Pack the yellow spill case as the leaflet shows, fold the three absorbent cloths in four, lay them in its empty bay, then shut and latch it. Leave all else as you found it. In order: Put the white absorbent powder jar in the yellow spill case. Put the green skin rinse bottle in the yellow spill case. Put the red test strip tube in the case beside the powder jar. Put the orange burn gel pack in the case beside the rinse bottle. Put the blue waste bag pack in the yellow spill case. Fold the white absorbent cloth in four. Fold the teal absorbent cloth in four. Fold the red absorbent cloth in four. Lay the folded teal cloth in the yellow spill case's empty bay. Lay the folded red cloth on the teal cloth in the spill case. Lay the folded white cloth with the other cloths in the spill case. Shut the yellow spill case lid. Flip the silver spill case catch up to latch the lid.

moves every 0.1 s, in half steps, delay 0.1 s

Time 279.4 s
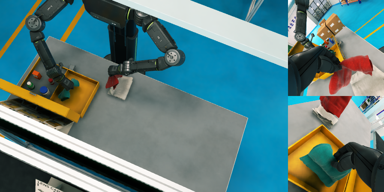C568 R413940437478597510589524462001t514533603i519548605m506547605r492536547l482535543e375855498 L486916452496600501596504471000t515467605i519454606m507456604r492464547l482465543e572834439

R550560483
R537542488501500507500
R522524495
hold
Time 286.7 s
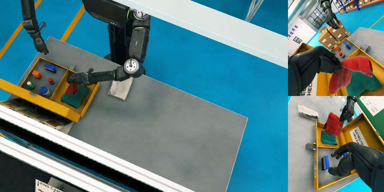C568 R373914491496600508545509411035t513515604i520563605m505562605r492534556l482532550e360832573 L422915438490599505591512460000t515467605i519454606m507456604r492464547l482465543e516848428

L419534514500498503500e415540538
L433532516e429536537
L452526513e445530531
L472516510500500503500e465520520
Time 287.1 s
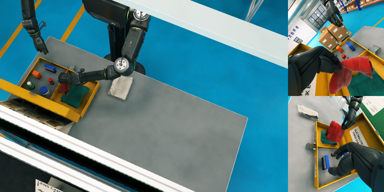C568 R373914492496600508545509411035t513515604i520563605m505562605r492534556l482532550e361832573 L409920440488599506591513461000t515467605i519454606m507456604r492464547l482465543e503853433

hold
hold
hold
hold
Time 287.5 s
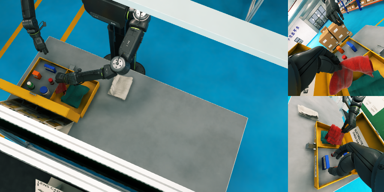C568 R373914492496600508545509411035t513515604i520563605m505562605r492534556l482532550e361832573 L405922441488599506591514461000t515467605i519454606m507456604r492464547l482465543e499856436

hold
hold
hold
R506498501
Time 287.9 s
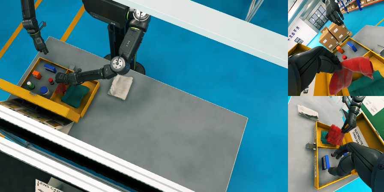C568 R373914492496600508545509411035t513515604i520563605m505562605r492534556l482532550e361832573 L405922441487599506591514461000t515467605i519454606m507456604r492464547l482465543e499856436

hold
hold
hold
hold
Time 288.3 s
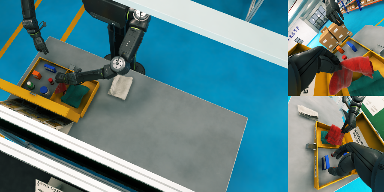C568 R373914492496600508545509411035t513515604i520563605m505562605r492534556l482532550e361832573 L405922441487599506591514461000t515467605i519454606m507456604r492464547l482465543e499856436

hold
L507504499501500502500
L510514497502500506500
L521532494504500512500
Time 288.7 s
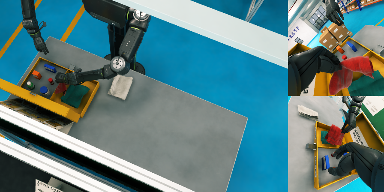C568 R373914492496600508545509411035t513515604i520563605m505562605r492534556l482532550e361832573 L405923441487599506591514461000t515467605i519454606m507456604r492464547l482465543e499856436

L532546489505500516500
L543556483507500518500
L549558481507500518500
L552560481507500515500
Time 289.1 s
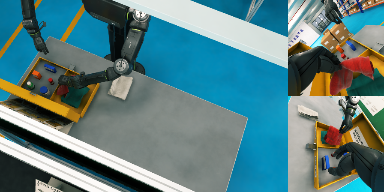C568 R373914492496600508545509411035t513515604i520563605m505562605r492534556l482532550e361832573 L408929439480598508589521461000t515467605i519454606m507456604r492464547l482465543e504864437

R503498500 L552558481504500512500
L552560481505498509500
L549558481503498507500
L547560482503500507500
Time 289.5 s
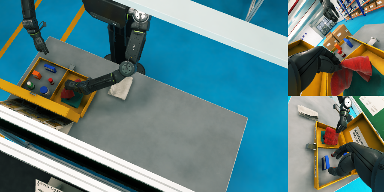C568 R373914491496600508545509411035t513515604i520563605m505562605r492534556l482532550e361832573 L415938436473596512588529462000t515467605i519454606m507456604r492464547l482465543e511873441

L546560484502500506500
L538550487502500506500
L528536493
L517520496
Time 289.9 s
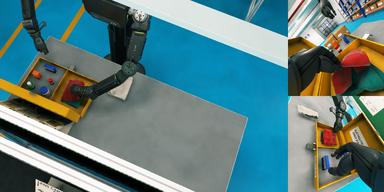C568 R373914491496600508545509411035t513515604i520563605m505562605r492534556l482532550e361832573 L422947433470594513587533463000t515467605i519454606m507456604r492464547l482465543e513880446

hold
hold
L503500500
hold
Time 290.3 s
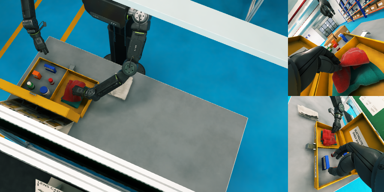C568 R373914491496600508545509411035t513515604i520563605m505562605r492534556l482532550e361832573 L424950433469594514586534463000t515467605i519454606m507456604r492464547l482465543e513881447

hold
L498492504500500503500
L492484506502500506500e497494497
L483468508504500512500
L474454513507500518500
L469446515509500521500
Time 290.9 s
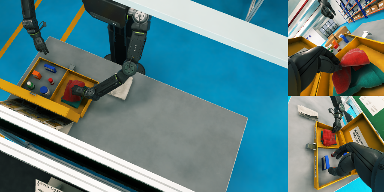C568 R373914491496600508545509411035t513515604i520563605m505562605r492534556l482532550e361832573 L422948433467593514586536463000t515467605i519454606m507456604r492464547l482465543e513881447

L464442519510500522500
L461442519510500525500
L459442520510500525500
L462442520511500527500
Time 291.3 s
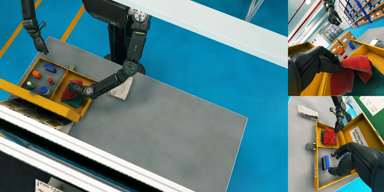C568 R373914491496600508545509411035t513515604i520563605m505562605r492534556l482532550e361832573 L416940436457588519581547465000t515467605i519454606m507456604r492464547l482465543e513881447

L464442519511500527500
L473452514510500522500
L482462509508500519500
L491478508
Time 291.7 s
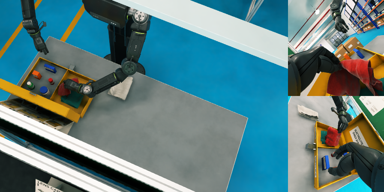C568 R373914491496600508545509411035t513515604i520563605m505562605r492534556l482532550e361832573 L410931439445580524574560468000t515467605i519454606m507456604r492464547l482465543e511883449

hold
hold
hold
hold
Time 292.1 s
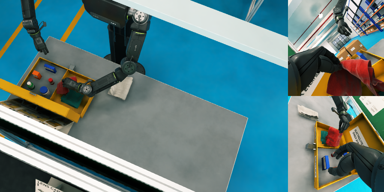C568 R373914491496600508545509411035t513515604i520563605m505562605r492534556l482532550e361832573 L408928439441577526570564469000t515467605i519454606m507456604r492464547l482465543e511883450

hold
hold
hold
hold
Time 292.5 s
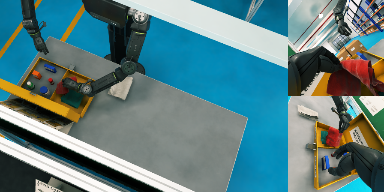C568 R373914491496600508545509411035t513515604i520563605m505562605r492534556l482532550e361832573 L408928439441577526570564470000t515467605i519454606m507456604r492464547l482465543e511883450

hold
hold
hold
hold
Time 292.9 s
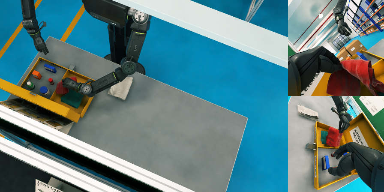C568 R373914491496600508545509411035t513515604i520563605m505562605r492534556l482532550e361832573 L408928439441577526570564469000t515467605i519454606m507456604r492464547l482465543e511883450

hold
hold
hold
hold
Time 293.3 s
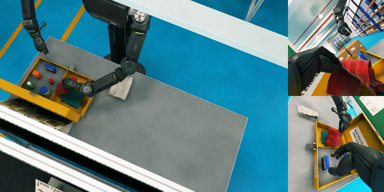C568 R373914491496600508545509411035t513515604i520563605m505562605r492534556l482532550e361832573 L408928439441577526570564469000t515467605i519454606m507456604r492464547l482465543e511883450

hold
hold
hold
hold
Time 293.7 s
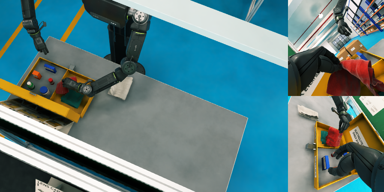C568 R373914491496600508545509411035t513515604i520563605m505562605r492534556l482532550e361832573 L408928439441577526570564469000t515467605i519454606m507456604r492464547l482465543e511883450

hold
hold
hold
L509498498
L519502495499500498500e511494491
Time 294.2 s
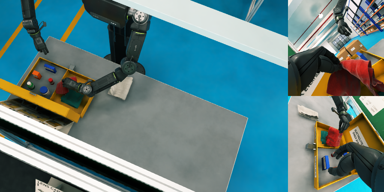C568 R373914491496600508545509411035t513515604i520563605m505562605r492534556l482532550e361832573 L408928439441577526570564469000t515467605i519454606m507456604r492464547l482465543e511883450

L536506487497500497500e526496487
L552512481498500494500e536496484
L562518475498500494500e541498487
L567522474497500493500
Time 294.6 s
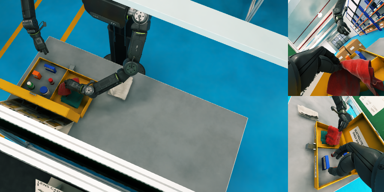C568 R373914491496600508545509411035t513515604i520563605m505562605r492534556l482532550e361832573 L413930437443578525572562469000t515467605i519454606m507456604r492464547l482465543e514883449

L567526474497500490500
L564528474496500488500
L562530475494500487500
L561532477494500487500
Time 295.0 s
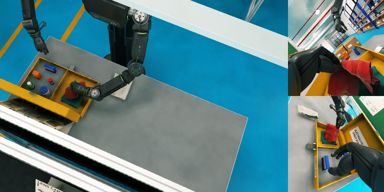C568 R373914491496600508545509411035t513515604i520563605m505562605r492534556l482532550e361832573 L423934433447582523575558468000t515467605i519454606m507456604r492464547l482465543e521883447

L559538478492500483500
L553544480491502479500
L540552486489502473500
L525554490487500472500e486484486
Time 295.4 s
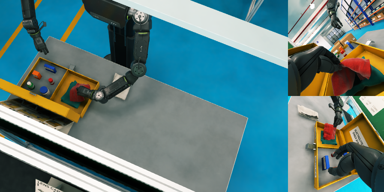C568 R373914491496600508545509411035t513515604i520563605m505562605r492534556l482532550e361832573 L432940429455587520580549465000t515467605i519454606m507456604r492464547l482465543e525882446

L513546494489500473500e480486488
L506534498491500479500e482488491
Le486492496
hold
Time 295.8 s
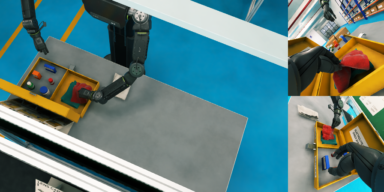C568 R373914491496600508545509411035t513515604i520563605m505562605r492534556l482532550e361832573 L434948428467593515586536463000t515467605i519454606m507456604r492464547l482465543e523880444

L504502502
hold
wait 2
L500490503497500497500
L498480504498500494500
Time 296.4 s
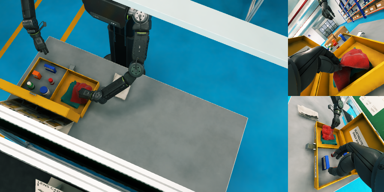C568 R373914491496600508545509411035t513515604i520563605m505562605r492534556l482532550e361832573 L435949428469594514586534462000t515467605i519454606m507456604r492464547l482465543e523880444

L495460507494500487500
L492440512492500481500
L491426515487500474500
L496420514486500470500
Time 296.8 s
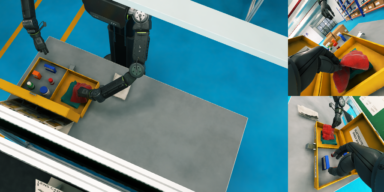C568 R373914491496600508545509411035t513515604i520563605m505562605r492534556l482532550e361832573 L434944429474596511588528462000t515467605i519454606m507456604r492464547l482465543e524876441

L499420511486500467500e488398443
L502422509485500466500e474394449
L504426505487500464500e470398460
L507432502485500466500e465406469
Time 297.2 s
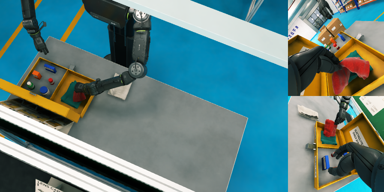C568 R373914491496600508545509411035t513515604i520563605m505562605r492534556l482532550e361832573 L433932430491599504591510460000t515467605i519454606m507456604r492464547l482465543e524861432

L508446501487498472500
L507462499491498479500
L506478501
hold
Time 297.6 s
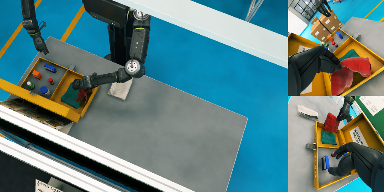C568 R373914491496600508545509411035t513515604i520563605m505562605r492534556l482532550e361832573 L434923430507600497592493460000t515467605i519454606m507456604r492464547l482465543e519848428

L504494502500500497500
hold
L503498500
hold
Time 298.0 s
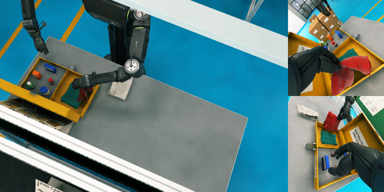C568 R373914491496600508545509411035t513515604i520563605m505562605r492534556l482532550e361832573 L435922430510599496591490461000t515467605i519454606m507456604r492464547l482465543e519847427

hold
hold
hold
hold
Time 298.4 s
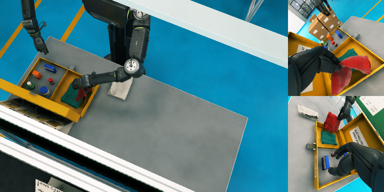C568 R373914491496600508545509411035t513515604i520563605m505562605r492534556l482532550e361832573 L434922430510599496591490461000t515467605i519454606m507456604r492464547l482465543e519847427

R504500502 L503498503
R504506502e499508498 Le499500498
R504516502e499518498 L503496503e500504497
R503524500e499528498 Le502510496
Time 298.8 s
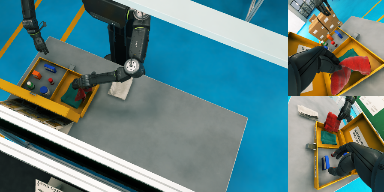C568 R373914491496600508545509411035t513515604i520563605m505562605r492534556l482532550e361832573 L434922430510599496591490461000t515467605i519454606m507456604r492464547l482465543e519847427

R503534500e499538498 L503496500e506514495
R503540500e499544498 Le506518495
R503546500e499550498 Le506522495
R503550500e499554498 Le506524495
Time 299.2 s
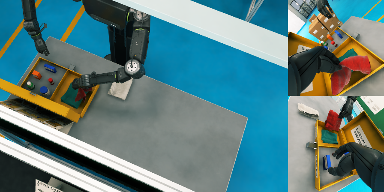C568 R373919491496600508545509411035t513515604i520563605m505562605r492534556l482532550e361837573 L435922430510599496591489461000t515467605i519454606m507456604r492464547l482465543e519848427

R501552502e499554498 Le506526495
R501550502e499554498 Le506524495
R504546502e499548498 Le505524496
R504540502e499542498 L504500502e503520497
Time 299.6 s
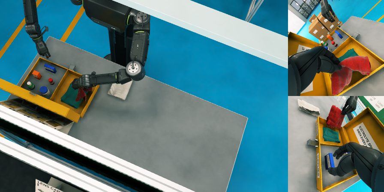C568 R373927491496600508545509411035t513515604i520563605m505562605r492534556l482532550e361845573 L434922430510599496591490461000t515467605i519454606m507456604r492464547l482465543e521852426

R504532502e499534498 Le502518499
R503522500e499524498
hold
hold
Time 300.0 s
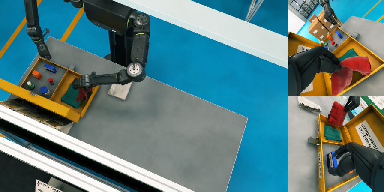C568 R373933491496600508545509411035t513515604i520563605m505562605r492534556l482532550e361851573 L435922430510599496591490461000t515467605i519454606m507456604r492464547l482465543e522854425

hold
hold
hold
hold
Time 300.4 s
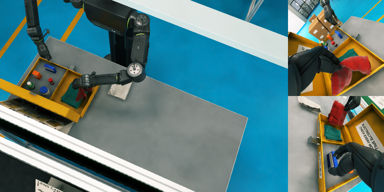C568 R373933491496600508545509411035t513515604i520563605m505562605r492534556l482532550e361852573 L435922430510599496591490461000t515467605i519454606m507456604r492464547l482465543e522855425

hold
hold
hold
hold
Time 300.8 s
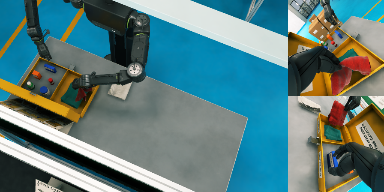C568 R373933491496600508545509411035t513515604i520563605m505562605r492534556l482532550e361852573 L435922430510599496591490461000t515467605i519454606m507456604r492464547l482465543e522855425

hold
L498506501497500497500
L496516501496500495500
L487532506495500491500
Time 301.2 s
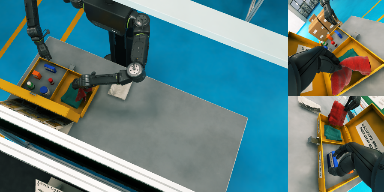C568 R373933491496600508545509411035t513515604i520563605m505562605r492534556l482532550e361852573 L434922430510599496591489461000t515467605i519454606m507456604r492464547l482465543e522855425

L476546509494500487500
L464552513493500485500
L454550516494500487500
L448548521494500489500
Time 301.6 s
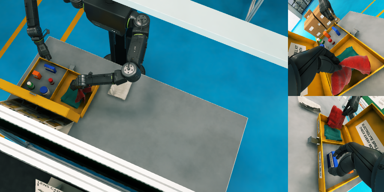C568 R373934491496600508545509411035t513515604i520563605m505562605r492534556l482532550e361852573 L430929431517598493590481461000t515467605i519454606m507456604r492464547l482465543e515857426

L445546524495500491500
L446544526
L446544526496500495500e427528533
L449546526496500495500e429528537
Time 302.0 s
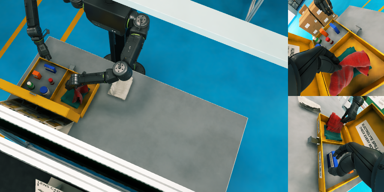C568 R373934491496600508545509411035t513515604i520563605m505562605r492534556l482532550e361852573 L422937434522597491589476461000t515467605i519454606m507456604r492464547l482465543e503862430

L449548526496500495500
L452550523496500495500
L456550522496500495500e441552551
L465544518e452554546
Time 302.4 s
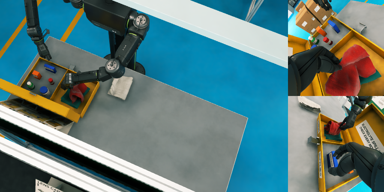C568 R373934491496600508545509411035t513515604i520563605m505562605r492534556l482532550e361852573 L414944438526596490588473462000t515467605i519454606m507456604r492464547l482465543e492866436

L476532514497500497500e467544539
L489520509
hold
hold
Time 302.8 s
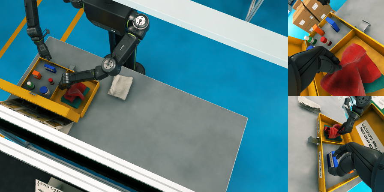C568 R373934491496600508545509411035t513515604i520563605m505562605r492534556l482532550e361852573 L409950440527596489588470462000t515467605i519454606m507456604r492464547l482465543e486873442

hold
hold
L498498504500500503500
L494500505
L485502510502500506500e490522516
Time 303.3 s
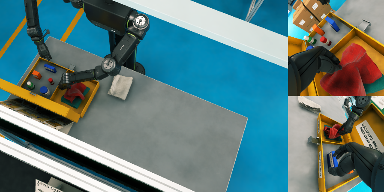C568 R373934491496600508545509411035t513515604i520563605m505562605r492534556l482532550e361852573 L409950440527596488588471462000t515467605i519454606m507456604r492464547l482465543e485874443

L476506512503500507500e490532526
L473512514504500512500e490540529
L473518514506500513500
L477524513505500516500
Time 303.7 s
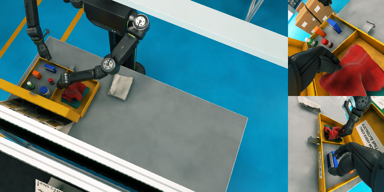C568 R373934491496600508545509411035t513515604i520563605m505562605r492534556l482532550e361852573 L405951442523597490589475461000t515467605i519454606m507456604r492464547l482465543e484878445

L480526511505500516500
L486522508506500513500
L492518506504500512500
L497510505
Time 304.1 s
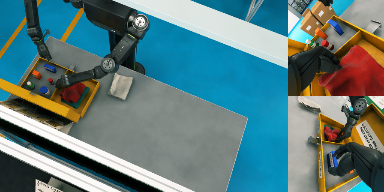C568 R373934491496600508545509411035t513515604i520563605m505562605r492534556l482532550e361852573 L401955443515599494590483461000t515467605i519454606m507456604r492464547l482465543e483882449

hold
L501500502
hold
hold
hold
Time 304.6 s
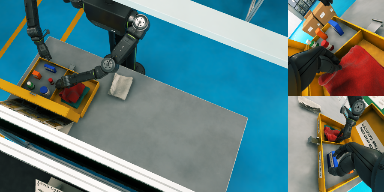C568 R373934491496600508545509411035t513515604i520563605m505562605r492534556l482532550e361852573 L401956443513599494591486460000t515467605i519454606m507456604r492464547l482465543e483884450

L506500501t500477490i498511495m497508496
Lt499486494i499507497m497504498r500501502l500500502
Lt498502498i501497499m499496500r500501506l501503504
L506496501t498502500i501500500m500498501r500502507l501502506
L504486502t498508500i501493500m500492501
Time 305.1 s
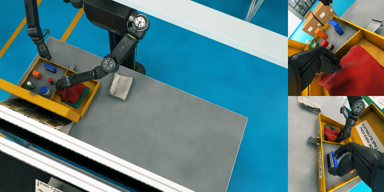C568 R373934491496600508545509411035t513515604i520563605m505562605r492534556l482532550e361852573 L401957443513599494591486460002t514467604i519453605m505454605r492466551l482466546e483884450

L501476502t498514500i500487500m500486501r500500503l500500503
L500460503503500503500t498517499i500485500m500484500
L498450504502500506500t500510500i500490500m500490500r500500501
L500458503502500506500t500504500i500496500
